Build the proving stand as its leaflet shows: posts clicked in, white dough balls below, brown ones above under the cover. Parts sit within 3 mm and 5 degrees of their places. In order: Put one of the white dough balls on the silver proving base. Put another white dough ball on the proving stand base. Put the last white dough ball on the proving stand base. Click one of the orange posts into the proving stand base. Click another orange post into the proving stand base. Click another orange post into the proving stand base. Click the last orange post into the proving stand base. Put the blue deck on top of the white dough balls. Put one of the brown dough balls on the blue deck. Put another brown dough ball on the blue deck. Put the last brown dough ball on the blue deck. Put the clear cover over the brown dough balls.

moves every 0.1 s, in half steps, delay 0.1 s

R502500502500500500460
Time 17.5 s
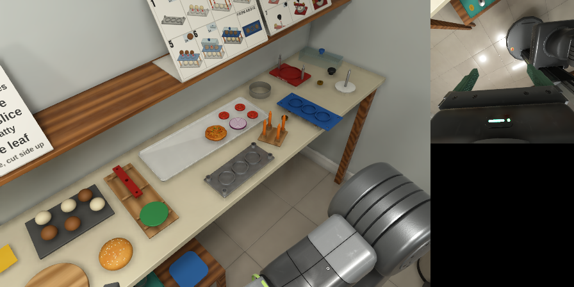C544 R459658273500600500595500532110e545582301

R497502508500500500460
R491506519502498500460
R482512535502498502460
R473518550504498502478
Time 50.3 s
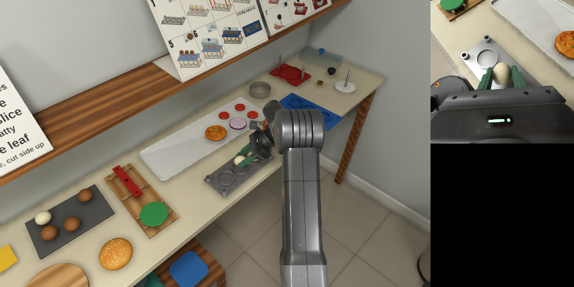C544 R509721450429570495493500600040e539620380

hold
R498498498
hold
R496498498
R494498498
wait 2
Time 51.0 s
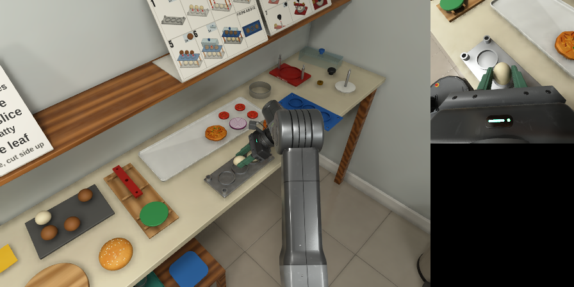C544 R508721450429570495493500600040e538620380

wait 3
R500508498500500498500
R502516498
R500518498
R500516498
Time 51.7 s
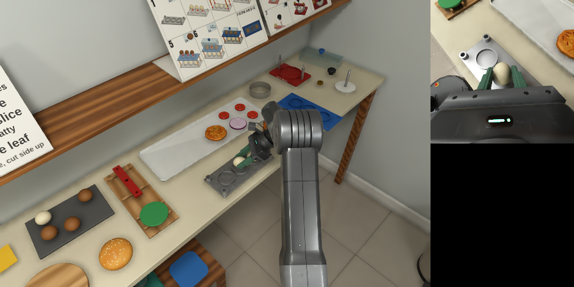C544 R509724450430571495494500600040e538621381

R500514498
R500510498
R500504498
hold
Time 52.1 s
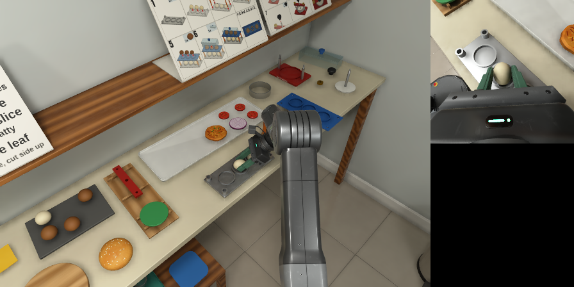C544 R509726450430571495493500600040e538623382

hold
hold
R498498498502500500519
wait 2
R500498498
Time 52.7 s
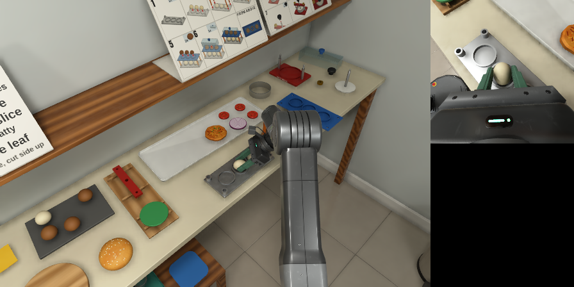C544 R509726450430571496493500600040e538623382

hold
hold
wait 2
R508490499
R516482497
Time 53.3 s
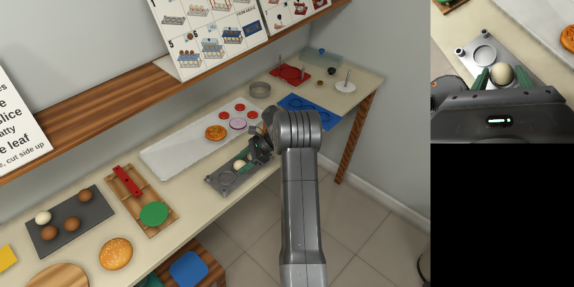C544 R510726450430571496493500600059e539622381

R520474497498500500500
R518470497
R503470492500502498500
R481472485500506498500
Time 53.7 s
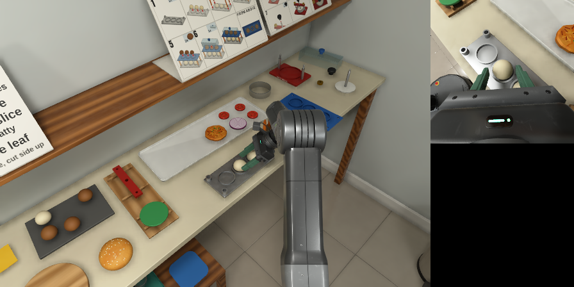C544 R513720449430571496494500600059e540619379

R453476477500508496500
R434480472502510496500
R418484467500512496500
R408486464500512496500
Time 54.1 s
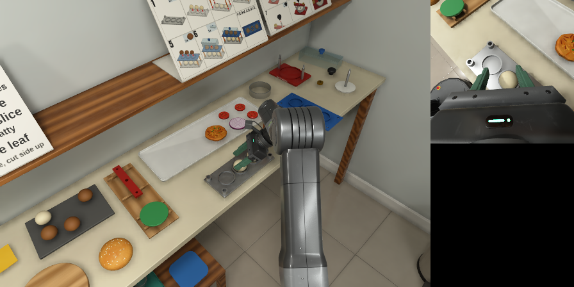C544 R502716445431573501501500600059e533611371

R402488464500512496500
R402488464500512496500
R404490464500512496500
R404490464500512498500
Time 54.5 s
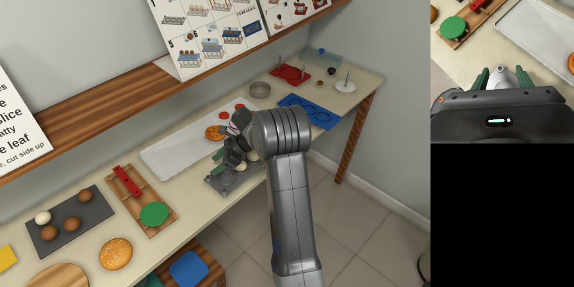C544 R480714437434575507510500599059e522605362

R402492464500512498500
R402492464500512496500
R404492464498512496500
R404492464498512498500
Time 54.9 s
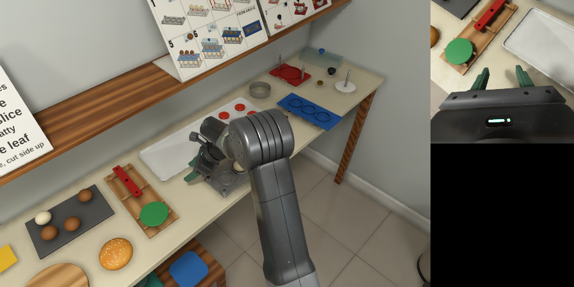C544 R456712428438577513521500598059e511602354

R404494464500514498500
R404494464500514498500
R404494464500512498500
R404494466500512498500
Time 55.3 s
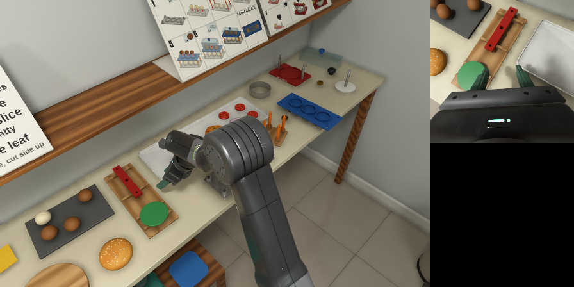C544 R436711422440578518530500595059e500602347

R404496466500512498500
R404496464500512498500
R406496466500512500500
R408494466500514500500
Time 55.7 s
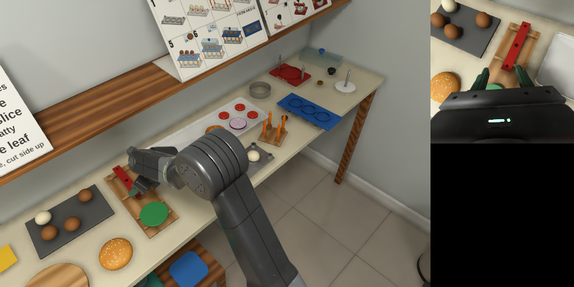C544 R414711414444579524538500592059e488604341

R412498468500514500500
R414496468500512502500
R414498468500512502500
R412498468500512502500
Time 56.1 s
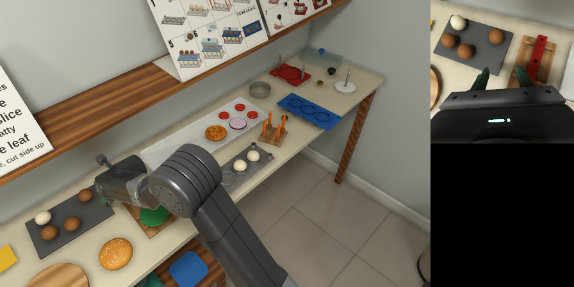C544 R394710407446579529547500588059e477609336

R408500468502512502500
R406500468502514502500
R406502466502514502500
R406504468502514504500
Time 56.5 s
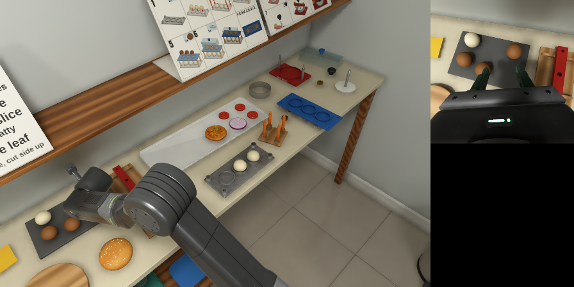C544 R370711399450579535557499582059e464618331

R406508472502514504500
R411512476502512504500
R423516483502510504500
R437518490502508502500
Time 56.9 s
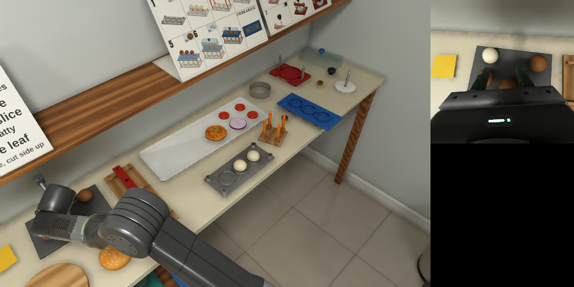C544 R350714394452578541564500577059e452632328

R456520499502504502500
R474518504502502502500
R488510505
R496504502
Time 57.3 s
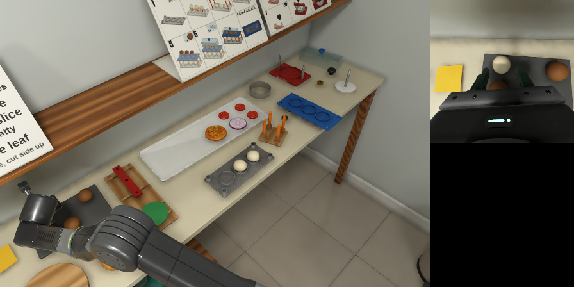C544 R343718395452577543566500575059e446641328

hold
R502498500
hold
hold
hold
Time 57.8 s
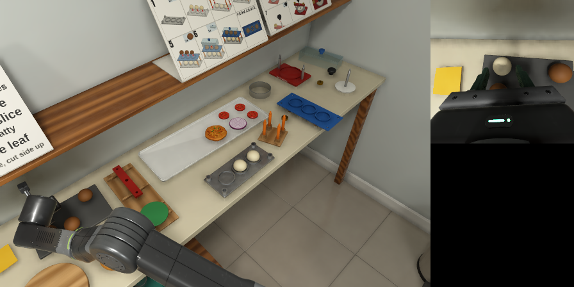C544 R342719395452577543566500575059e446641328

hold
R504496500
R508496501
hold
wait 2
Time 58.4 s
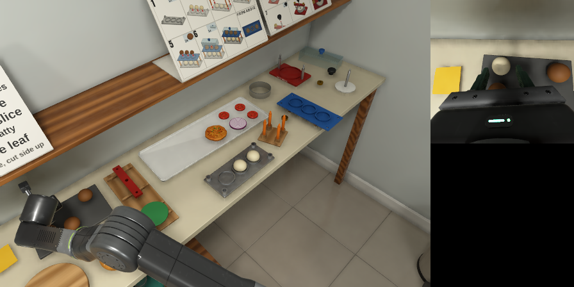C544 R343719395452577543566500575059e447641328

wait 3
R494510502
R486522507500500502500
R483526511
R485524513
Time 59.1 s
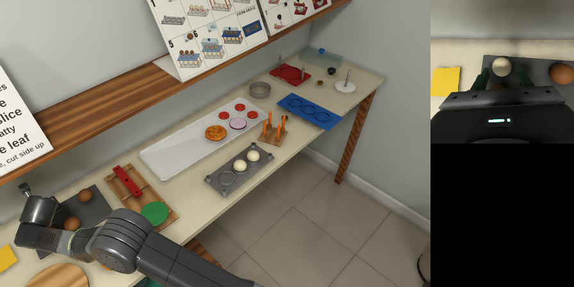C544 R340723397452577542566500575059e444646330

R487520511
R489516507
R496506504
hold
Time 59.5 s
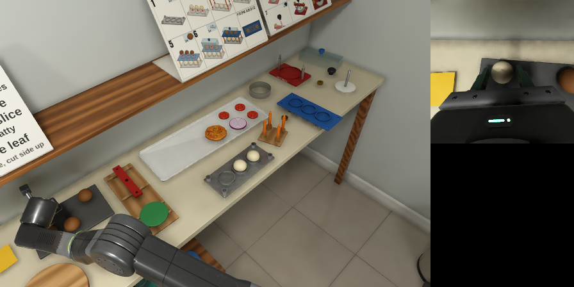C544 R338727399452577542566500575059e442652331

hold
R502498498500500500479
hold
hold
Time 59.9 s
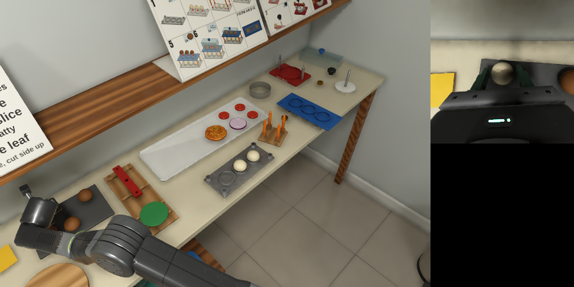C544 R338727399452577542566500575051e442652331

hold
hold
hold
hold
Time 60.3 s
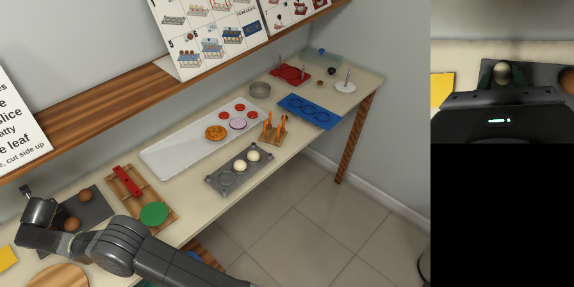C544 R338727399452577542566500575041e442652331

hold
R504486498500500500497
R506476500
R516470503500504500500
R532470508500508500500
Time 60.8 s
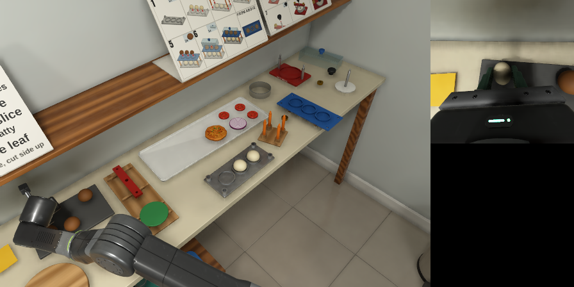C544 R338724399452577543567500575040e443649331

R555472516500514502500
R577474521500520502500
R592476526500526500500
R600478529500528500500
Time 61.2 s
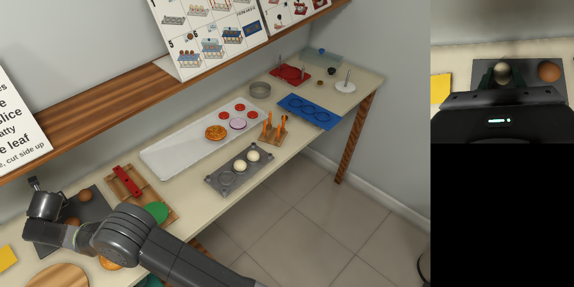C544 R352719403457576548575501566040e451636331

R604480529500528500500
R608482529500530498500
R608484527500530498500
R608486527500530500500
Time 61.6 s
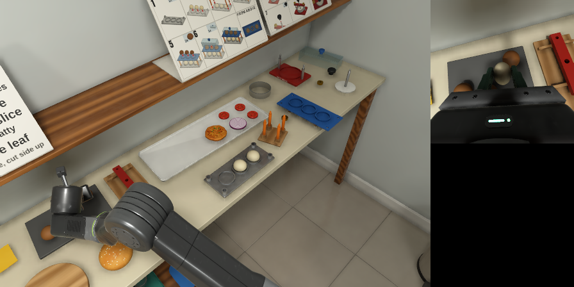C544 R375715410469577556588500547040e460623333

R608486527500530500500
R608488527500530500500
R608490527500530500500
R610490527500532498500
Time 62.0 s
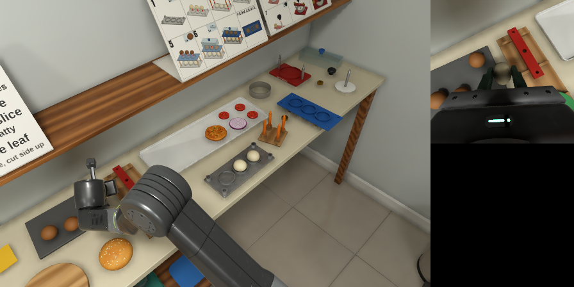C544 R401712417484577562597501523040e470615335

R611492525500532498500
R609492525500530500500
R609492525500530500500
R609494525500530500500
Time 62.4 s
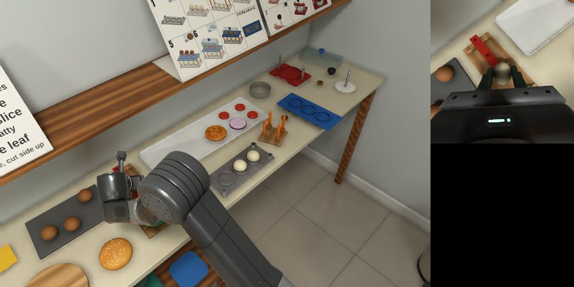C544 R423711422498577564600501503040e479609338

R609494525500530500500
R611494525500530498500
R611496523500530498500
R609498523500530500500
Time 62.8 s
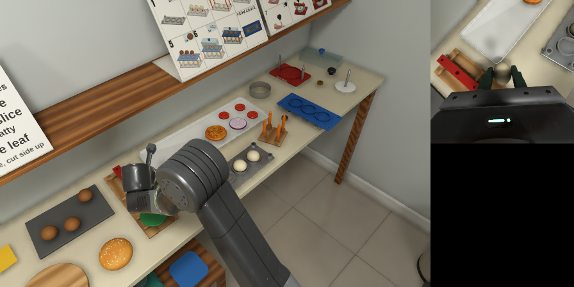C544 R447710428513577563598500480040e487605341

R609498523500532500500
R609500523500532498500
R609502523500530498500
R607504523500530500500
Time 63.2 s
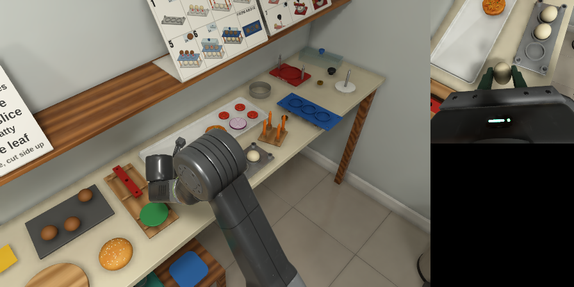C544 R474711434529577557589500455040e494604345

R601508521500528500500
R593514518500526500500
R577522515500522500500
R559528512500518498500
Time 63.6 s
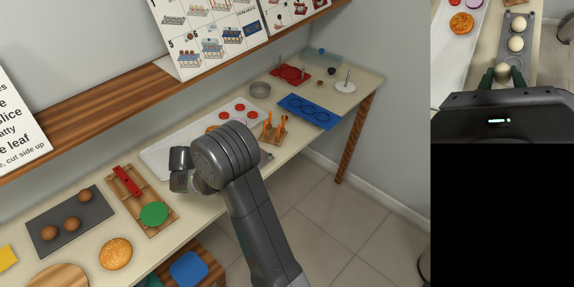C544 R494715438539577550578500438040e500605352

R536530506502510498500
R518526501502504500500
R508518499
R502508498
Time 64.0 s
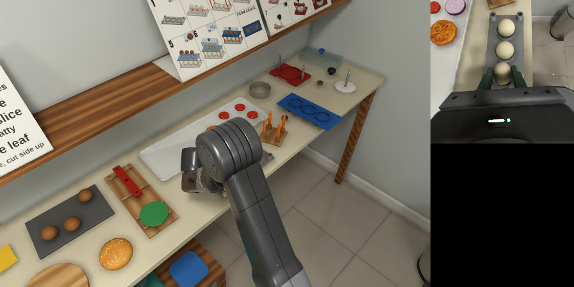C544 R499720439542577548575500434040e500608356

R500502498
hold
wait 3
R500498500
R498500500
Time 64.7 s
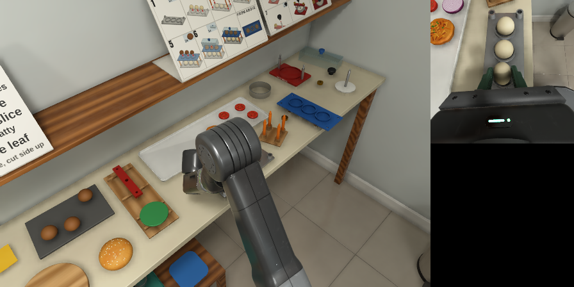C544 R499721439542577548575500434040e500608356

hold
hold
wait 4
R502504496
R502512494
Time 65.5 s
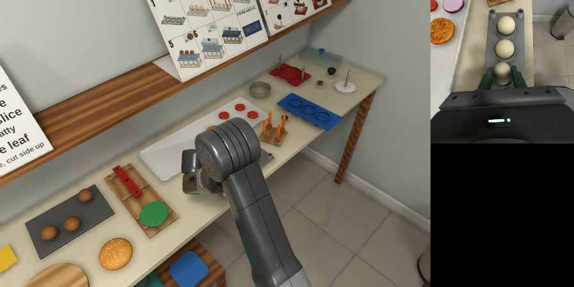C544 R499722439542577548575500434040e499608357

R502516496
R502516498
R500514498
R500510498
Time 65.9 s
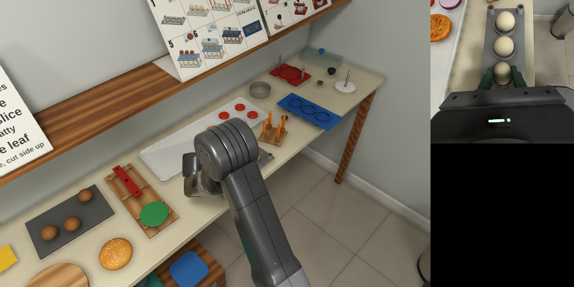C544 R499726439542577548575500434040e498610358

hold
hold
hold
R502500500500500500519
hold
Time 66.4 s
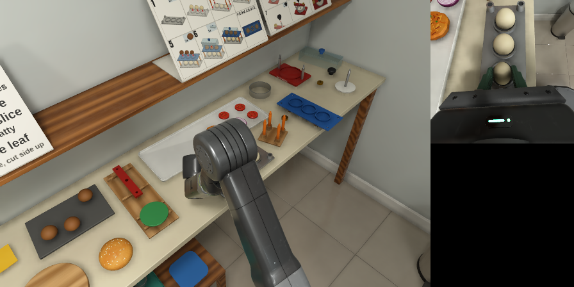C544 R499726439542577548575500434040e498611359

R500498498
hold
hold
hold
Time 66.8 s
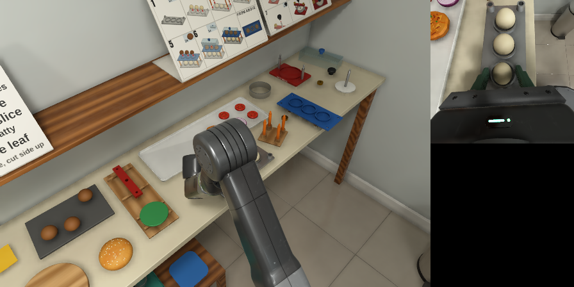C544 R499726439542577548575500434059e498610359

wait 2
R498490494
R493480488
R485470481
R483460477
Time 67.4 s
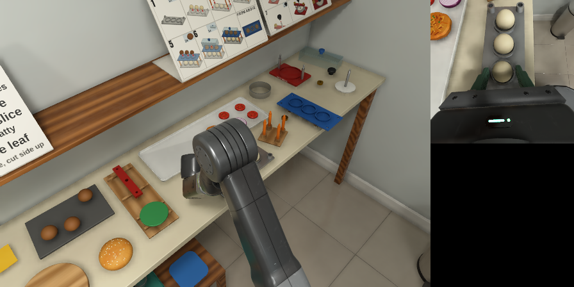C544 R496721436542577548575500434059e498608355

R485450481
R491442485
R496442494
R500446498
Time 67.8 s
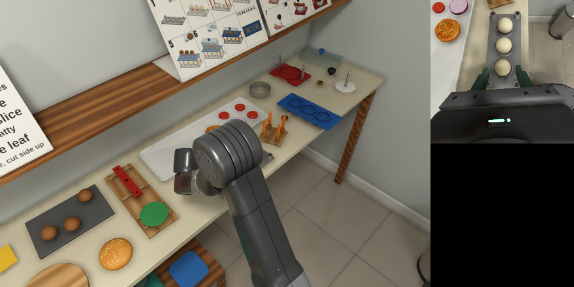C544 R494711434542577548575500434059e500602348

R502458500
R504470500
R504482500
R502492500
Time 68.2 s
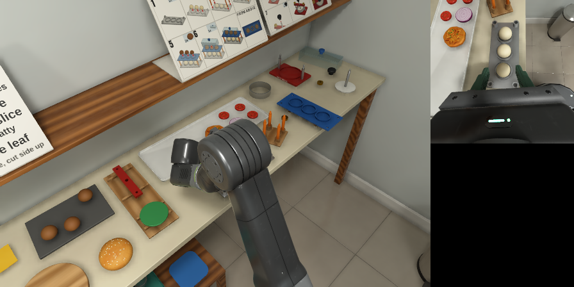C544 R495704434542577548575500434059e502600345

R500496498
hold
hold
hold
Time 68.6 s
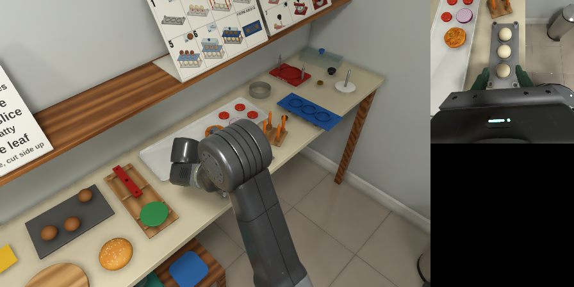C544 R494704434542577548575500434059e502599345

hold
B504496500
B512489500
B521481500
B529474500
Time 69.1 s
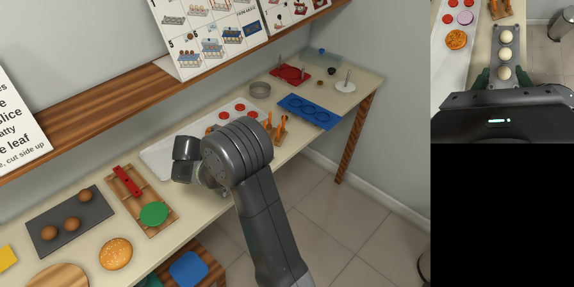C544 R497703440542577549575500434059e505599351

B536469500
B541464500
B544460500
B547458500
